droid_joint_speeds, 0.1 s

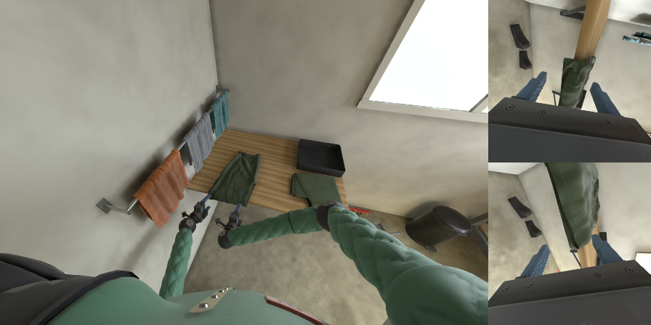R joints 48 7 -118 85 -19 -96 34, 604 117 774, 93 -13 -33, 33 -5 94, 82. L joints -16 1 11 98 65 -25 23, 632 319 777, 92 -20 -33, 33 -7 94, 84. Torso joints 934. Base. Head 9 46. Camera 138 14 1694, 69 10 -72, 15 -99 0

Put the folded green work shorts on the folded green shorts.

[-0.06, -0.11, -0.17, -0.34, -0.36, -0.10, 0.16, 0.25, 0.13, -0.19, 0.17, -0.35, 1.61, -0.11, -1.81, 0.22, 0.003, 0.000, 0.000, 0.00, 0.00, 0.00]
